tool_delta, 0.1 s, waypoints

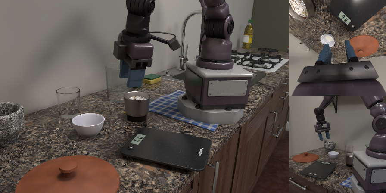R -31 172 651, -12 97 19, 44 22 -87, 40. Camera 372, 1 32 95, 100 -2 0

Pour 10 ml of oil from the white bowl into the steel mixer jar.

R460479558512497484500
